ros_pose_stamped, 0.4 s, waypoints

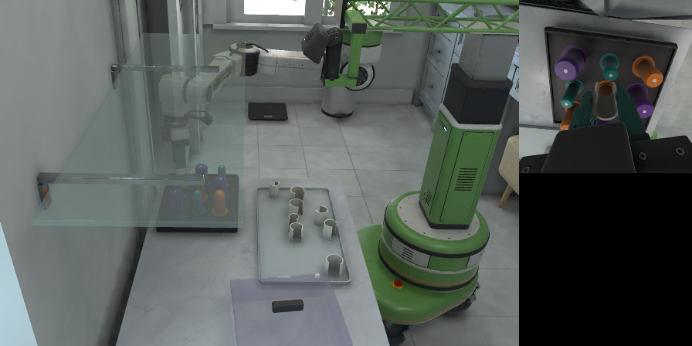R 880 318 172, 0 1 -100, 31 -95 -1, 29. Base. Camera 679 1599 929, -2 -85 -53, -100 1 3
pose: {position: {x: 0.8796, y: 0.3181, z: 0.1722}, orientation: {x: -0.988, y: -0.157, z: 0.001, w: 0.003}}
gripper: {position: 0.0294}
base: {forward: 0.0000, left: 0.0000, turn_left: 0.000}

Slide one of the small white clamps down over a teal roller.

pose: {position: {x: 0.8885, y: 0.3108, z: 0.1595}, orientation: {x: -0.987, y: -0.158, z: -0.001, w: 0.002}}
gripper: {position: 0.0000}
base: {forward: 0.0000, left: -0.0001, turn_left: 0.000}
